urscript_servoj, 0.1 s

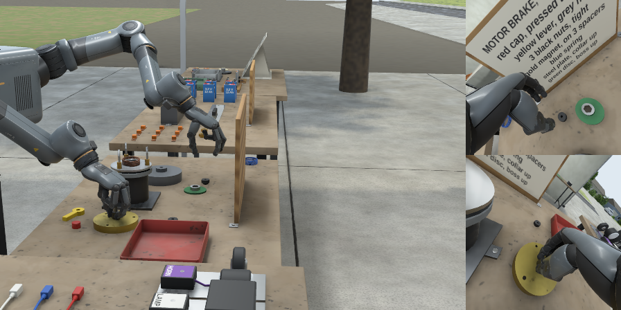R joints 95 66 -121 113 35 -38 98, 614 -163 35, 4 0 -100, 100 9 4, 8, tips 16 35 123, 25 59 124, 6 59 124, -14 43 56. L joints 98 69 -111 106 59 -53 90, 664 239 110, 0 0 -100, -95 -30 0, 48, tips 17 -15 123, 27 -79 124, 6 -79 124, -13 -40 67. Torso joints 543. Base. Camera 1490 -1343 591, -40 87 -27, 91 42 1
servoj([1.6641, 1.1537, -2.1124, 1.9694, 0.6101, -0.6620, 1.7057]) # right
rq_move(233) # right
set_thumb([0.016, 0.035, 0.123]) # right
set_index([0.025, 0.059, 0.124]) # right
set_middle([0.006, 0.059, 0.124]) # right
set_ring([-0.014, 0.043, 0.056]) # right
servoj([1.7101, 1.2099, -1.9431, 1.8463, 1.0286, -0.9237, 1.5770]) # left
rq_move(126) # left
set_thumb([0.017, -0.015, 0.123]) # left
set_index([0.027, -0.079, 0.124]) # left
set_middle([0.006, -0.079, 0.124]) # left
set_ring([-0.013, -0.040, 0.067]) # left
set_torso([0.543])
set_base([0.000, 0.000, 0.0000])

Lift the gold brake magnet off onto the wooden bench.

servoj([1.6649, 1.1532, -2.1117, 1.9680, 0.6137, -0.6618, 1.7025]) # right
rq_move(255) # right
set_thumb([0.017, 0.037, 0.122]) # right
set_index([0.025, 0.058, 0.124]) # right
set_middle([0.006, 0.058, 0.124]) # right
set_thumb([0.017, -0.014, 0.123]) # left
set_index([0.027, -0.080, 0.124]) # left
set_ring([-0.013, -0.041, 0.066]) # left
set_base([0.000, 0.000, -0.0005])
